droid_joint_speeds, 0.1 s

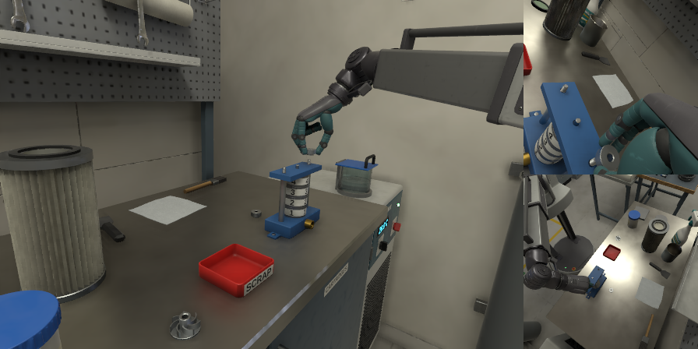R joints 32 97 247 35 -85 -71, 737 -302 184, 0 0 -100, 77 64 0, 20, tips 14 29 121, 24 63 122, 6 66 123, -8 28 65, -17 31 57. Torso joints 694. Base. Camera 330 341 319, 64 -72 -26, -74 -67 4

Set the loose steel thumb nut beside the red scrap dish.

[-0.09, 0.08, -0.054, -0.04, 0.03, 0.19, 0.94, 0.000, 0.000, 0.000, 0.000, 0.000, 0.000, 0.000, 0.000, 0.000, 0.000, 0.000, 0.000, 0.000, 0.000, 0.000, 0.000, 0.000, 0.000, 0.00]
